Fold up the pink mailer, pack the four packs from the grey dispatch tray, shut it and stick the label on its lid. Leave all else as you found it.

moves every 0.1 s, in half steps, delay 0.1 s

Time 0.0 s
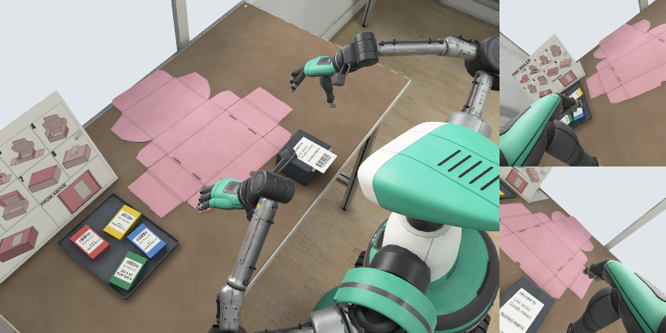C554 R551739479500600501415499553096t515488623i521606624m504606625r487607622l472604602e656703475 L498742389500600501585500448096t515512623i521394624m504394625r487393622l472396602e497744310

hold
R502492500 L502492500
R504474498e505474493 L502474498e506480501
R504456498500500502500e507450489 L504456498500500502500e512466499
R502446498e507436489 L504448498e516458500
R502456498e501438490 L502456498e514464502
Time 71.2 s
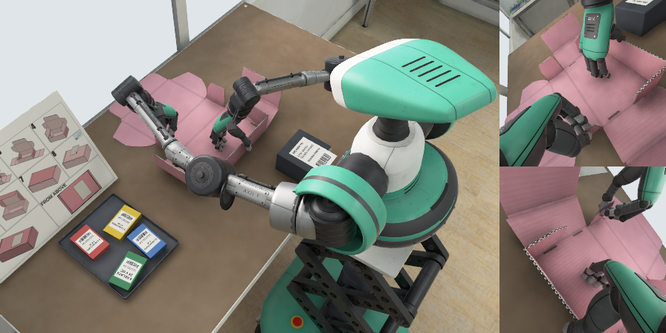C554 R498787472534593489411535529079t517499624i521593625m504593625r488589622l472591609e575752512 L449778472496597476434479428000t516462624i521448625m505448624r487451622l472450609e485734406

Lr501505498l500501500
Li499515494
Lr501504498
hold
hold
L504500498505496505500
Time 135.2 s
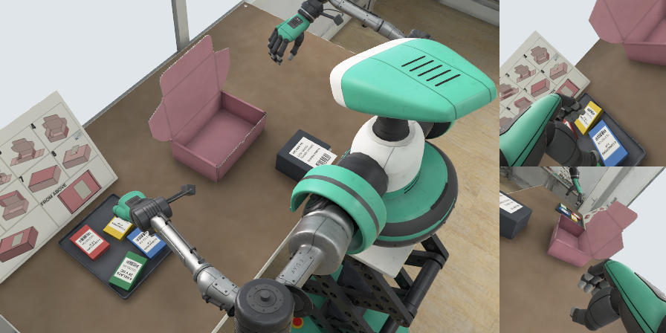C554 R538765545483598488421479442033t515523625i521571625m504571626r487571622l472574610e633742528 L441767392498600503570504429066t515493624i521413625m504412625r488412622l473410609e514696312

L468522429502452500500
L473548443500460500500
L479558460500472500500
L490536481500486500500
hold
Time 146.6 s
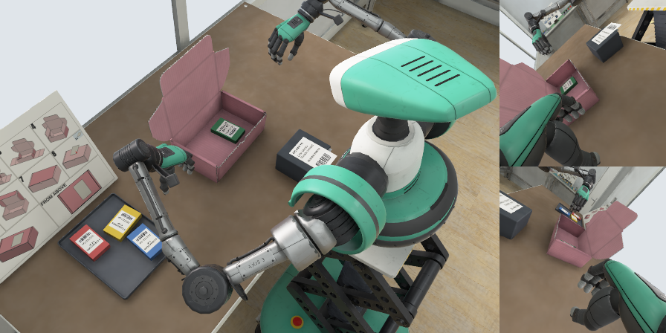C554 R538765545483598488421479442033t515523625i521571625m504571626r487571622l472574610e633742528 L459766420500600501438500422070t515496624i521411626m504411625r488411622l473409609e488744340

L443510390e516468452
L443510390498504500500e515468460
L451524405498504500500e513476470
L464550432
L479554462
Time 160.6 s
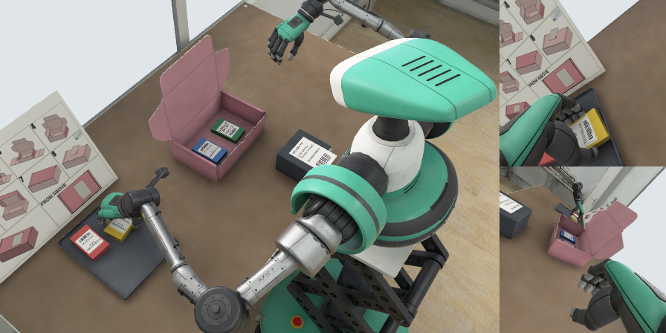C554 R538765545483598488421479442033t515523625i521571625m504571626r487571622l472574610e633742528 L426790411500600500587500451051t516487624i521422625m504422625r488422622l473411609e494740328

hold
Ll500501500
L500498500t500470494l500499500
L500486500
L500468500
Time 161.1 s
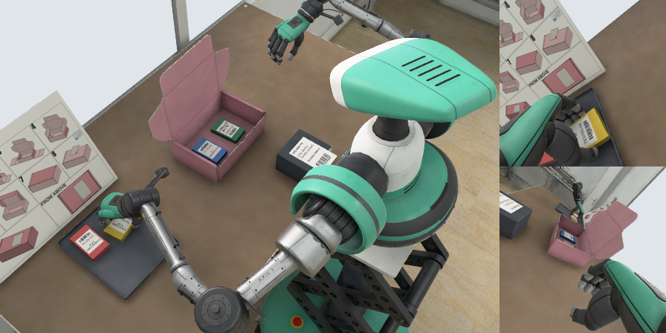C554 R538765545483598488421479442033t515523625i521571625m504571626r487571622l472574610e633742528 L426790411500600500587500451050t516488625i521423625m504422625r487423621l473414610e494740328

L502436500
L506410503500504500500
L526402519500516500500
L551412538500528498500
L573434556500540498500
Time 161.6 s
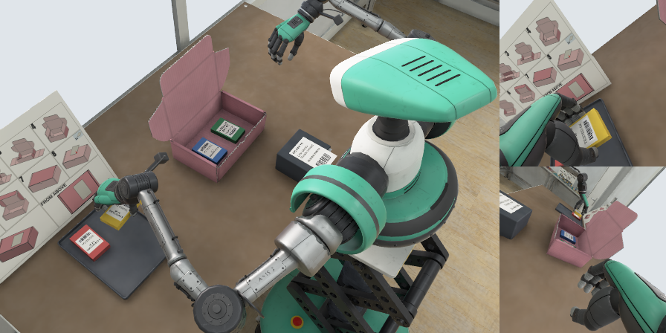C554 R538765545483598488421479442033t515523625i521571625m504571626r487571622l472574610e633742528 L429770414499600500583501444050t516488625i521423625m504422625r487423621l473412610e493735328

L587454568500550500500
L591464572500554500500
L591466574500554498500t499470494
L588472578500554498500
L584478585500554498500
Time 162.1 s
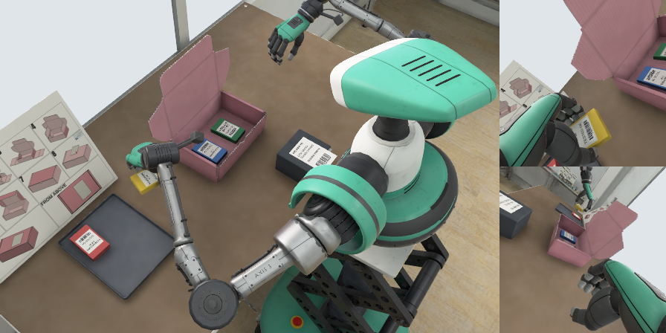C554 R538765545483598488421479442033t515523625i521571625m504571626r487571622l472574610e633742528 L452759432499600500550500413050t515488625i521423625m504422625r487423621l473412610e488740337

L581486589500554498500
L575492594500552498500
L574498596502552498500
L572500598502552500500
L572500598502554500500
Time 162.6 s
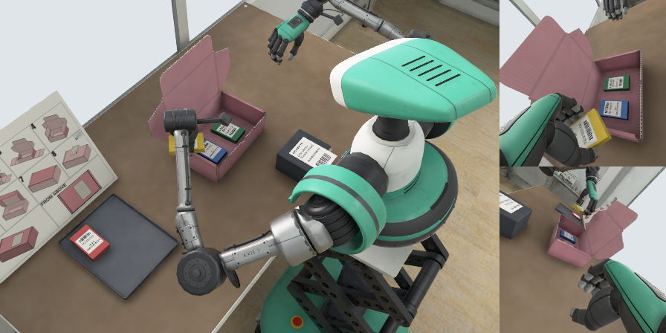C554 R538765545483598488421479442033t515523625i521571625m504571626r487571622l472574610e633742528 L473756456500600500502500400050t515488625i521423625m504422625r487422621l473412610e482748362

L572498598502554500500
L572500598500552500500
L570502597500550500500
L557516588502544500500
L539530572502536498500
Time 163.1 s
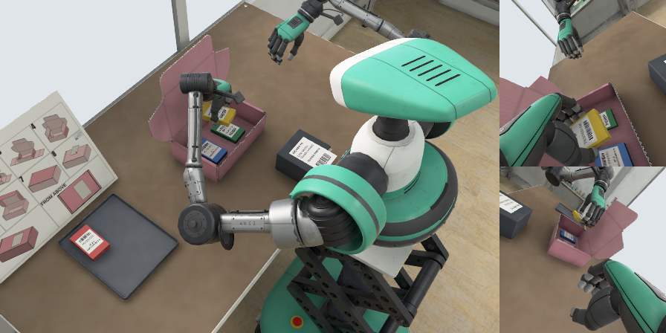C554 R538765545483598488421479442033t515523625i521571625m504571626r487571622l472574610e633742528 L493757482499600499455499411050t515488625i521423625m504422625r487422621l473412610e484747391

L517524542502520498500
L504508514
hold
hold
hold
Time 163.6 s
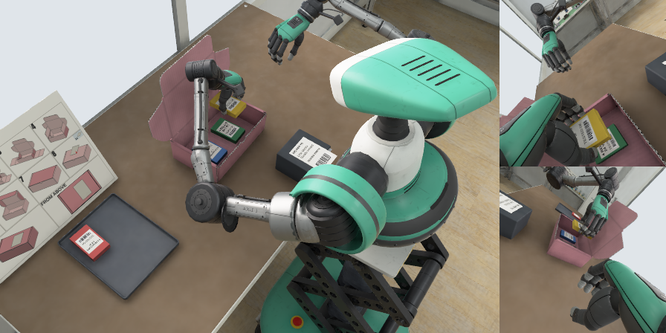C554 R538765545483598488421479442033t515523625i521571625m504571626r487571622l472574610e633742528 L496761490500600500444500417050t515488625i521423625m504422625r487422621l473412610e486748396

hold
L500536502e501512488
L502574502
L502592500
L502584502t499470494r501505499
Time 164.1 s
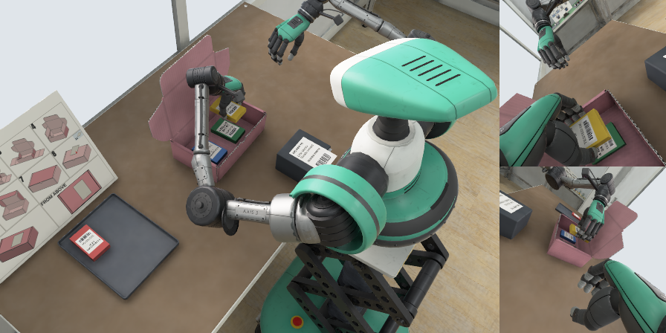C554 R538765545483598488421479442033t515523625i521571625m504571626r487571622l472574610e633742528 L496771490500600500444500417050t515488625i521423625m504422625r487422621l473412610e487753393

L502566502500500502500
L502546500
L500532498
L500524498
L500514500
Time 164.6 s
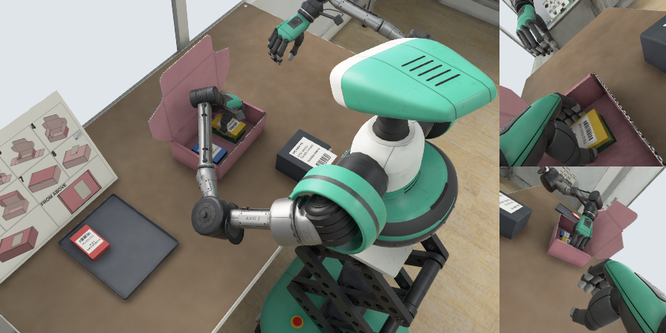C554 R538765545483598488421479442033t515523625i521571625m504571626r487571622l472574610e633742528 L497785491500600500444500417050t514488625i521423625m504422625r488422621l473412610e489758391

hold
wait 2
Lt500477496i500512498m501507498r500503500
Lt500492500i500504500m500502500r500501500
Lt500501500i500499500m500499500r500499500
Lt500501500m500499500r500499500
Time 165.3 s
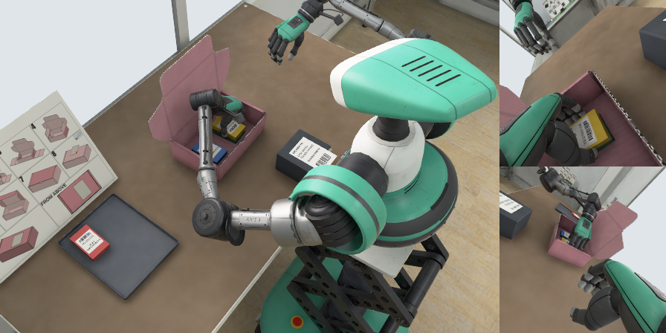C554 R538765545483598488421479442033t515523625i521571625m504571626r487571622l472574610e633742528 L497786491499600500444500417053t514490625i521422625m504422625r488422621l473412610e489758391

Lt500501500i500498500m500498500r500498500l500498499
Lt500501500i500498500m500497500r500497500l500497499
Lt500504500i500494500m500494500r500494500l500493498
Lt500508500i500489500m500489500r500489500l499488495
Lt501506500l499492497
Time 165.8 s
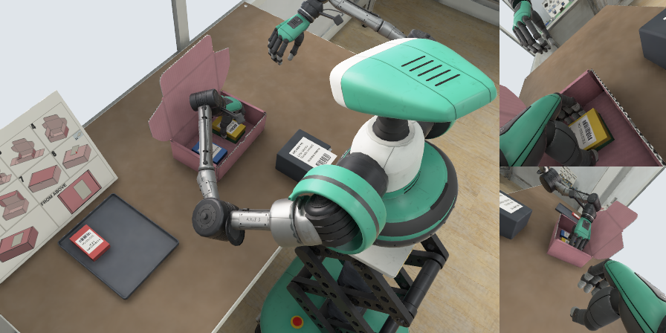C554 R538765545483598488421479442033t515523625i521571625m504571626r487571622l472574610e633742528 L497787491500600500444500417065t514494625i521415625m504414625r488414621l473406607e489758391

hold
L500494500
L502476500l500502501
L502454500l500503501
L500426502m500498500l500503502
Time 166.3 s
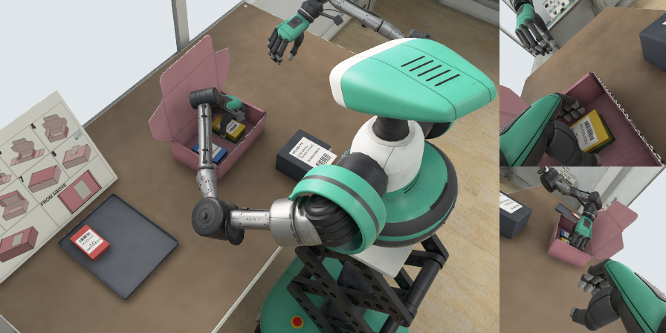C554 R538765545483598488421479442033t515523625i521571625m504571626r487571622l472574610e633742528 L497782491500600500444500417073t515498625i521410625m504409625r488409621l472404607e488756392

L498406498t500499500m500499500l500503501
L490400485
L480410468500500500500m500501500
L456442437502498504500e476478450
L437476409503496506500e476494416
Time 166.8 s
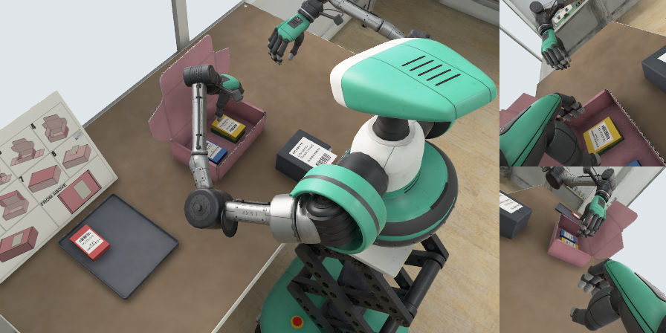C554 R538765545483598488421479442033t515523625i521571625m504571626r487571622l472574610e633742528 L492759484498600501445500417073t515497625i521409625m504409625r488409621l473410609e483748390

L429496394503496506500e484502401
L429500392502498504500
L429500392502498504500
L429502392501496506500
L427502394501496506500
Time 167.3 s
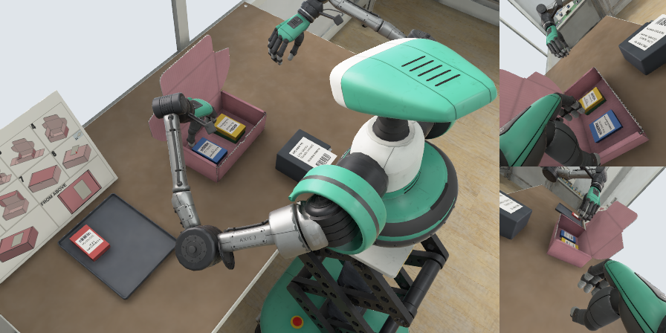C554 R538765545483598488421479442033t515523625i521571625m504571626r487571622l472574610e633742528 L472759456493600504448500415073t515497625i521409625m504409625r488409621l473410609e482748363

L425504394503498506500
L422506398503498506500
L418508403501496506500
L413512410501496506500
L409516412503498506500
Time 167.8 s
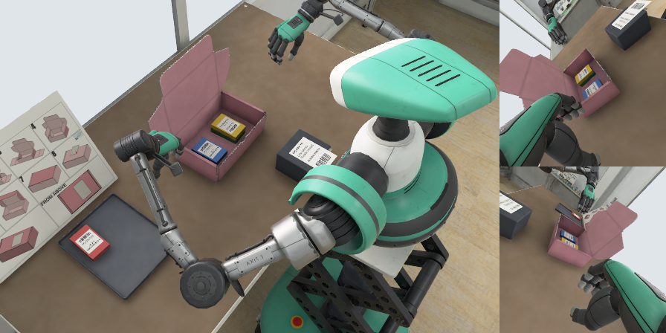C554 R538765545483598488421479442033t515523625i521571625m504571626r487571622l472574610e633742528 L450761429487599507450500413073t515497625i521409625m504409625r488409621l473410609e486744344

L406518416503498506500e507482473
L406518416501496506500
L406516418501496506500
L406518418503496508500
L404518419503496508500
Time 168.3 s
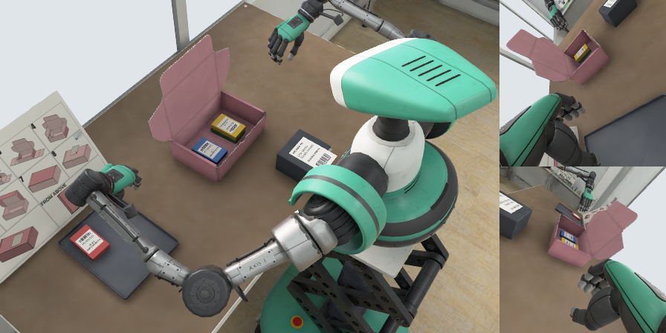C554 R538765545483598488421479442033t515523625i521571625m504571626r487571622l472574610e633742528 L424766407482598510453500412073t515497625i521409625m504409625r488409621l473410609e486741341

L408522420503496508500
L430542440
L455560461498498504500
L478544482
L493516495
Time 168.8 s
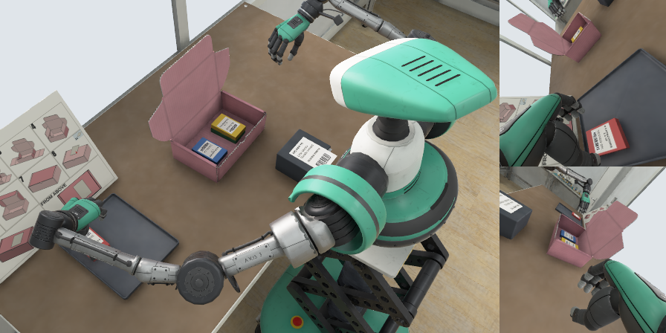C554 R538765545483598488421479442033t515523625i521571625m504571626r487571622l472574610e633742528 L408776394479597511455500411073t515497625i521409625m504409625r488409621l473410609e483740348

hold
hold
L498514502l499497499
L496530502
L496538502
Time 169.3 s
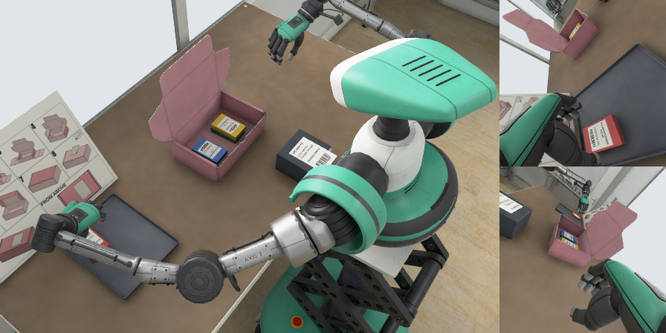C554 R538765545483598488421479442033t515523625i521571625m504571626r487571622l472574610e633742528 L407779394478597511455500411073t515497625i521409625m504409625r488409621l473410609e483741348

L496536502
L498532502
L500528500
L502526500
L502524500
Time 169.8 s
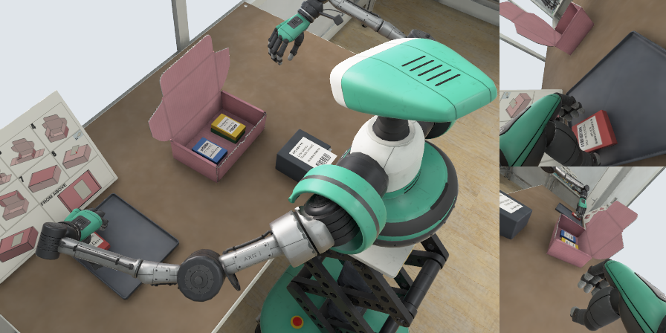C554 R538765545483598488421479442033t515523625i521571625m504571626r487571622l472574610e633742528 L407788394478597510455500411073t515497625i521409625m504409625r488409621l472409609e483744350

L500516500
hold
hold
L500500500t500498500i500503500m500503500r500503500l500503501
L500498500t500496500i500506500m500505500r500505500l500505501
Lt500496500m500505500r500505500l500504500
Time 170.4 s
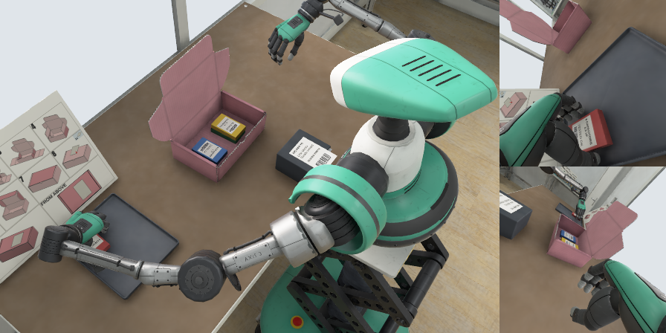C554 R538765545483598488421479442033t515523625i521571625m504571626r487571622l472574610e633742528 L407790394478597511455500411068t515495625i521412625m504412625r488412621l473413610e483744350

Lt500496500i500506500m500505500r500505500l500501499
L500498500t500496500i500505500m500505500r500505500l499498499
Lt500496500i500505500m500505500r500505500l499497498
Lt500496500i500505500m500505500r500505500l499492498
Lt500501500i500505500m500501500r500505500
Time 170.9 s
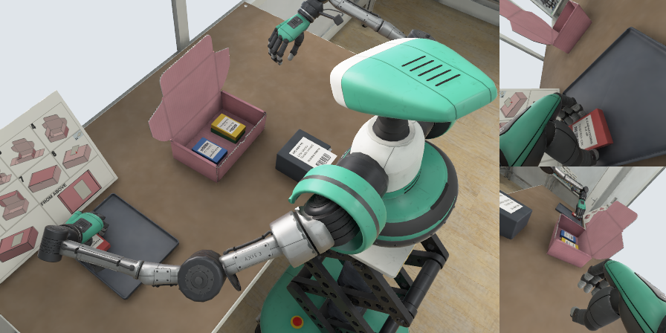C554 R538765545483598488421479442033t515523625i521571625m504571626r487571622l472574610e633742528 L407790394478597511455500411057t516491625i521420625m504419626r488419621l473416611e483744350

Li500505500r500499500
Li500505500
Lt500495500i500501500m500502500r500501500
Lt500482499i500506499m500505499r500502500
Lt501472496i500511498m500507498r500503500l500501500
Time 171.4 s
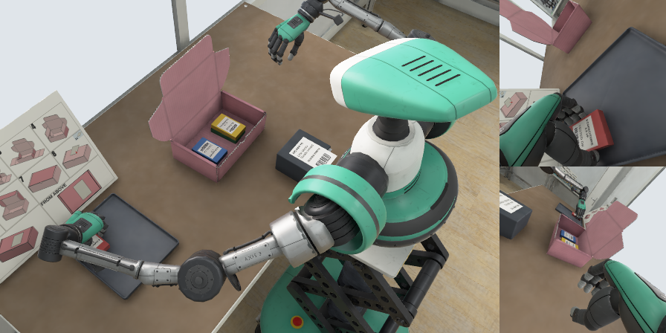C554 R538765545483598488421479442033t515523625i521571625m504571626r487571622l472574610e633742528 L407790394478597511455500411054t516491625i521423625m504420626r488420621l472410609e483744350

Lt502470495i499515497m500508498r500504500
Lt501470495i499517497m500510498l500501500
Li499518497m501511498r500504500l500502501
Lt501471494r500504499
L500498500i500518496
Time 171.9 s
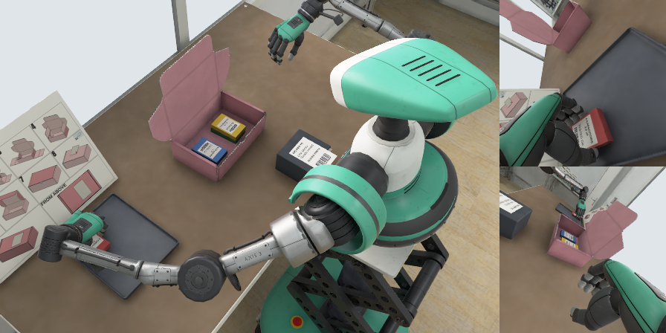C554 R538765545483598488421479442033t515523625i521571625m504571626r487571622l472574610e633742528 L407790394478597511455500411052t516489625i521424626m504420625r487421621l472412610e483744350

L500488500l500499500
L500470500
L500440500
L504416504
L522410516e501476476
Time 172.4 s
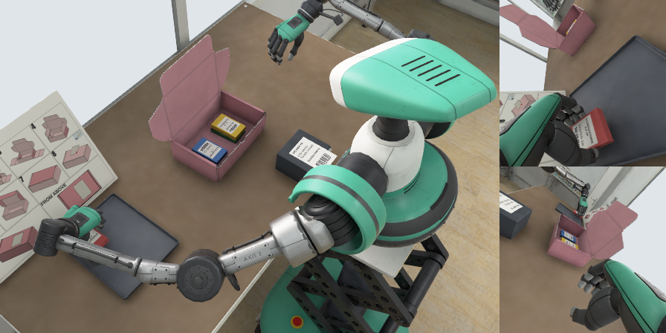C554 R538765545483598488421479442033t515523625i521571625m504571626r487571622l472574610e633742528 L407778394478597511455499411052t516489624i521424625m504421625r487422621l473412610e483741349

L542418535
L567442555
L587462570
L598474579
L598476581
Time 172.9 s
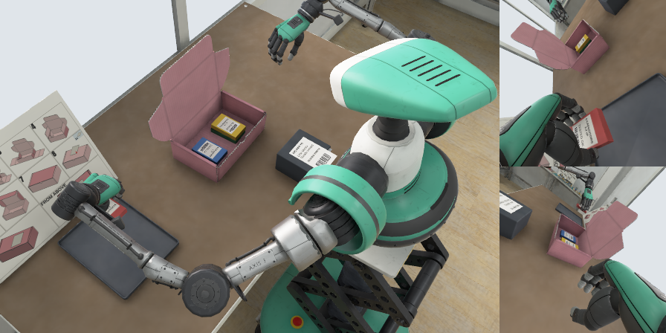C554 R538765545483598488421479442033t515523625i521571625m504571626r487571622l472574610e633742528 L426764409478597510455499411052t516489624i521424625m504421625r487422621l473412610e487741339

L596478581502498498500e510500483
L596478581
L596478581
L594480584502500500500
L591484586t500470494m500510498r501503500
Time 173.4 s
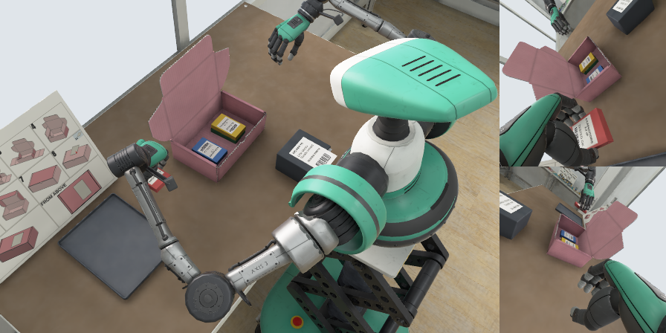C554 R538765545483598488421479442033t515523625i521571625m504571626r487571622l472574610e633742528 L452758431478597510456499410052t516489624i521424625m504421625r487422621l473412610e487742339

L587488590
L579492593
L576496596502498500500
L574498598
L570502597
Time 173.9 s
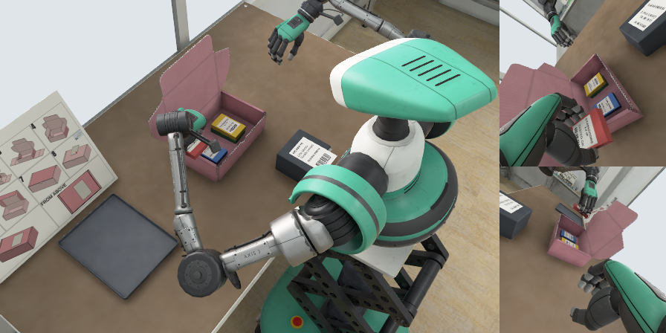C554 R538765545483598488421479442033t515523625i521571625m504571626r487571622l472574610e633742528 L473756456478597510457499410052t516489624i521424625m504421626r488422621l473412610e483748357

L554516586
L536530570
L517524540
L504508514
hold
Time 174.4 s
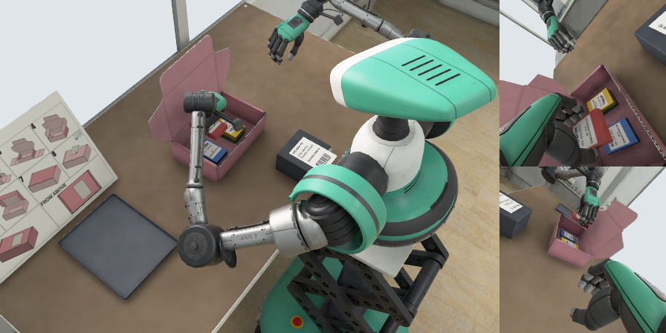C554 R538765545483598488421479442033t515523625i521571625m504571626r487571622l472574610e633742528 L482761471478597510457500410052t516489624i521424625m504421626r488422621l473412610e483751371

hold
hold
hold
L498536500
L498574500
L500590498e513526474
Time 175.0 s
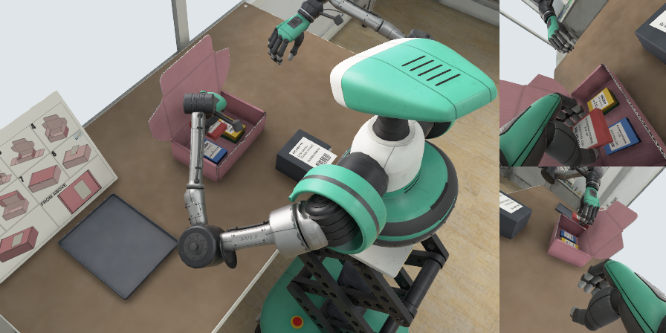C554 R538765545483598488421479442033t515523625i521571625m504571626r487571622l472574610e633742528 L482766471478597511457500410051t516489624i521424625m504421626r488422621l473412610e484754368

L500584498
L502566500
L502546500
L502532498
L500524498
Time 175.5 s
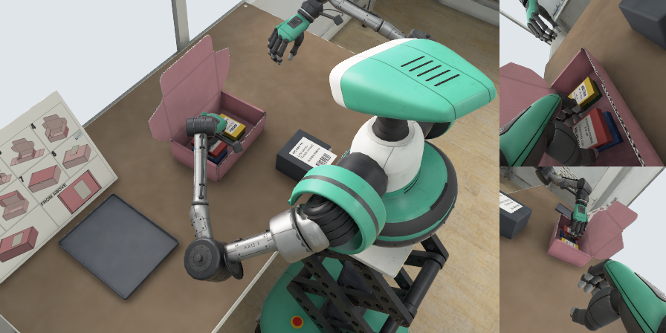C554 R538765545483598488421479442033t515523625i521571625m504571626r487571622l472574610e633742528 L482784471478597511457500410051t516489624i521424625m504421626r488422621l473412610e487758364

L500514500
L500506500
hold
hold
Lt500485499i500509499m500505499r500501500
Lt500499500i500500501m500501500r500500501l500499500
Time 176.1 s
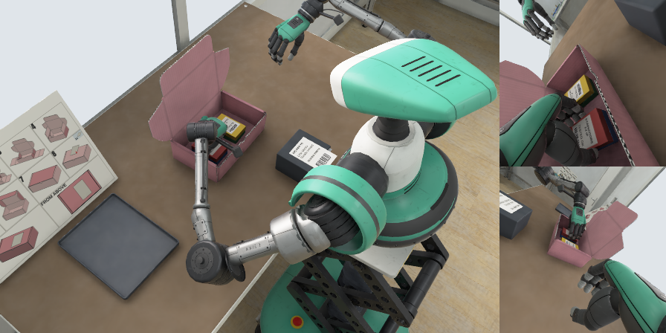C554 R538765545483598488421479442033t515523625i521571625m504571626r487571622l472574610e633742528 L482785471477597512457501410054t516491624i521423626m504421626r488423621l473412609e487759364

Lt500501500i500499500m500499500r500499500
Lt500501500i500499500m500498500r500498500l500498499
Lt500501500i500498499m500498500r500496500l500498499
Lt500502500i500497500m500497500r500495500l500497499
Lt500507500i500489500m500492500r500489501l500492497
Lt499506500i500489500m500492500r500488500l500492497
Lt499503500r500491500l500495498
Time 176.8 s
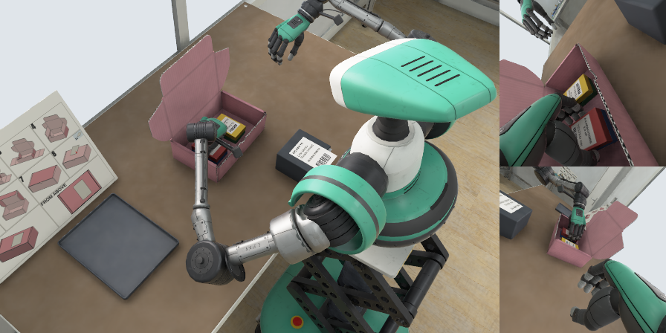C554 R538765545483598488421479442033t515523625i521571625m504571626r487571622l472574610e633742528 L482786471478597511457500410067t516496625i521415626m504414626r488414621l473405607e487759364

Lt499499500r500498500l500499500
L500490500l500502501
L500476500t500499500l500503501
L502460500l500503502
L504446498l500503501
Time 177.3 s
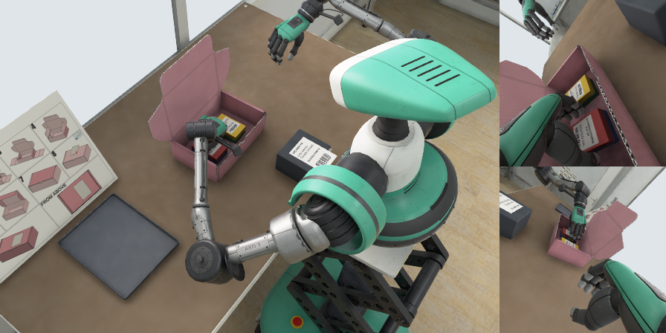C554 R538765545483598488421479442033t515523625i521571625m504571626r487571622l472574610e633742528 L482783471478597511457500410071t515496624i521410625m504410626r488409621l473405607e486758365

L504434498l500503501
L506426497
L504440498
L502470498
hold
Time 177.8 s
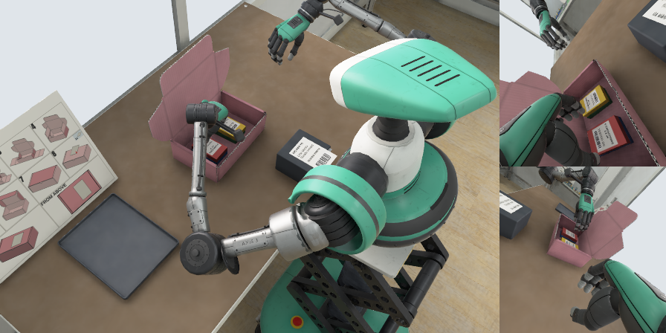C554 R538765545483598488421479442033t515523625i521571625m504571626r487571622l472574610e633742528 L483767470478597511457500410071t515496624i521410625m504410626r488409621l473411609e483753367

hold
R500498500 L500498500
R500488500e498500496 L502488500e502492502
R502472500500500502500e493496491 L502474500e508478503
R502456500e488486487 L502458500e512462503
R502448498e484480486 L502448498e512454503
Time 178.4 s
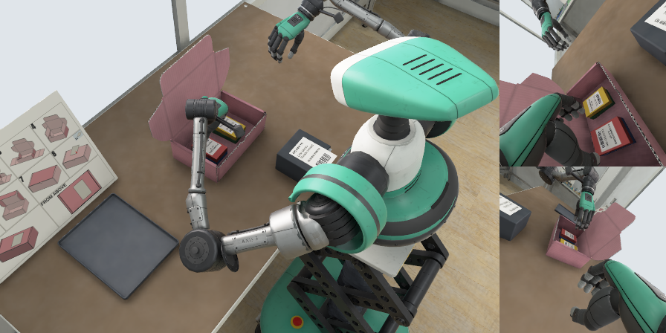C554 R538761545482598488422479442033t515523625i521571625m504571626r487571622l472574610e631740527 L483763470478597511457500410071t515496624i521410625m504410626r488409621l473412609e485749368

R502446498e482476488 L500444498e510454503
R500452500e487472489 L498450500e510456503
R498460500e489470489 L500460500e510458501
R498462500e491470489 L500464500e510460499
R500462500e489472489 L500462500e510460501
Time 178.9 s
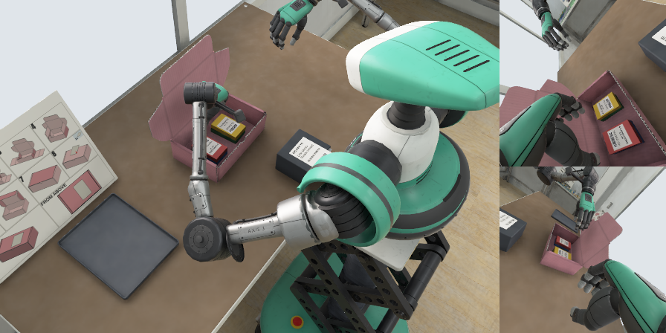C554 R538748545483598488422479442033t515523625i521571625m504571626r487571622l472574610e627733524 L483750470478597511457500410071t515496624i521410625m504410626r488409621l473412609e487737369

R500462500500502500500e489472489 L500462500e510460501
R500468500e488472487 L500468500e510462501
R500480500e488478487 L500480500e512472499
R500494500500500498500e491494491
L500502500
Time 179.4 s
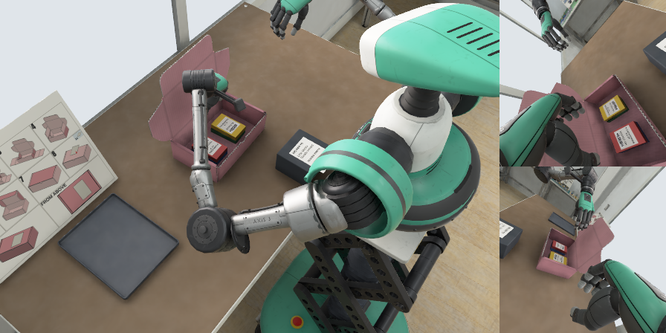C554 R538739545482598488421479442033t515523625i521571625m504571626r487571622l472574610e625727521 L483742470478597511457500410071t515496624i521410625m504410626r488409621l473412609e490728369

hold
hold
hold
Rt500497500i500504501m500504500r500503500l500503500 L501500490505490489500t500504500i500496500m500496500r500496500l499493498
Rt500493500i500507501m500507500r500507500l500506500 L500506482512480480500t500510500i500490500m500490500r500491500l499491496
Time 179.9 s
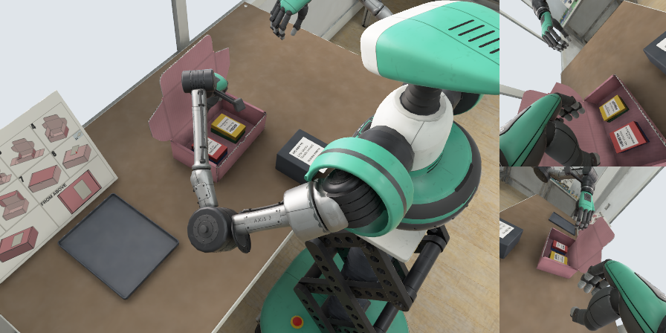C554 R538740545483598487421479442033t515523625i521571625m504571626r487571622l472574610e624728521 L483742470479597511457501410071t515496624i521410625m504410626r488409621l473411609e490730367

Ri500506500 L498510480515476476500t500514499i500486499m500485500r500487500l499487494
L498510480515474474500t500512499i500489499m500488500r500491500
L498510482513474474500r500494500l499493497
L500510484513476476500r500496500l499494497
L500508484515476476500t500501500l499495497
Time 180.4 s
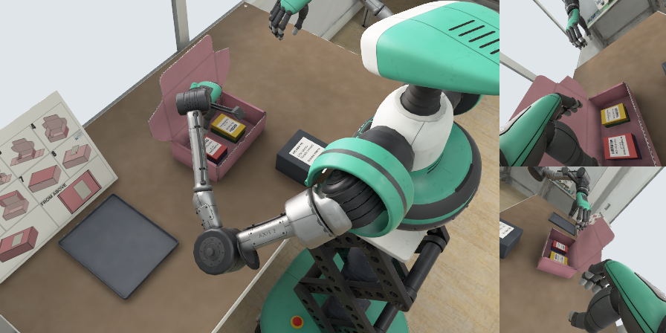C554 R538740545483598487421479442046t515516625i521577625m504578626r487578622l472580610e624728521 L483745466498598521482520404096t515512623i521396625m504394626r488395622l473400605e495735356

L502506484515476476500
L500508484515476476500
L500508486515476476500
L501506488513476476500
L503504490513476476500
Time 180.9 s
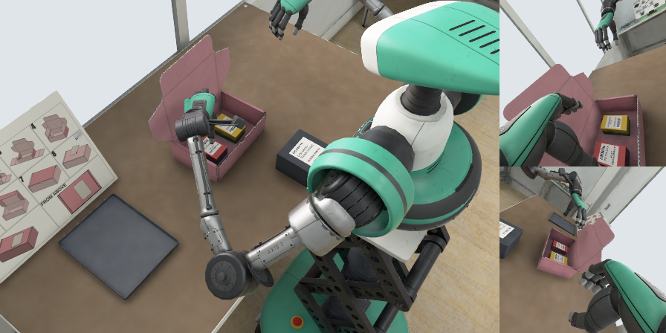C554 R538740545483598487421479442047t515516625i521578625m504578626r487578622l472580610e624728521 L484747462513593536509535407096t515512623i521396625m504394626r488393622l473399604e502740345

L503504490515476476500
L503506488515476474500
L503504488515476474500
R500494496 L501502490513476476500
R493464475 L501502492513476476500
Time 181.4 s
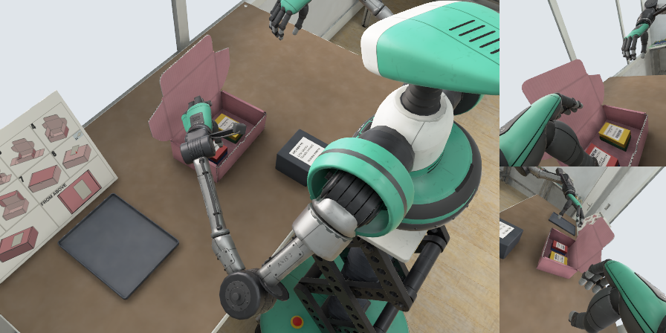C554 R538740545483598487421479442047t515516625i521578625m504578626r487578622l472580610e624728521 L485748460524582552539541417096t515512623i521396625m504394626r488393622l473399604e510744338

R484430450 L501502492515476476500
R476416436500502500500 L501500492515476476500
R470418433500506500500 L501500492513476476500
R454430435500512498500 L501500494513476476500e546532501
R438444437500520496500 L499498494515476476500
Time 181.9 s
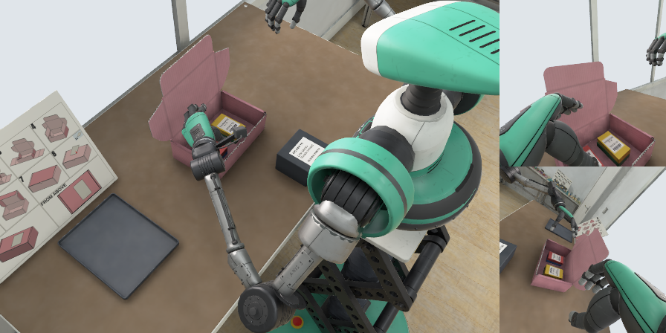C554 R531722531483598488419480445047t515516625i521578625m504578626r487578622l472580610e619724522 L485747458528568568565539434096t515512623i521396625m504394626r488393622l473399604e520750335

R423460443501530494500 L497498494515476476500
R416472450501536494500 L497498494515476476500
R414482452499536494500 L498496496515476476500
R414486454501536494500 L498496496513476474500
R412488456501538494500 L498496498513476474500
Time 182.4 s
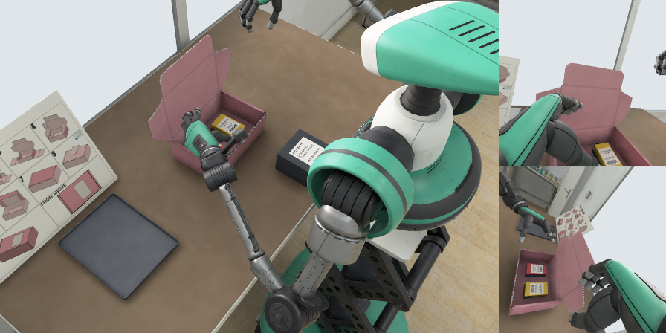C554 R510714517487599493406486470047t515516625i521578625m504578626r487578622l472580610e602720522 L484746457525551582585529456096t515512623i521396625m504394626r488393622l473399604e535759339

R412488458501538494500 L496494500515476476500
R414490458501538492500 L496494502515476476500
R416490457501538492500 L497492506513476476500
R416490457501538494500 L495492513513476476500e550518548
R416490457503538494500 L496492521513476476500e533512542
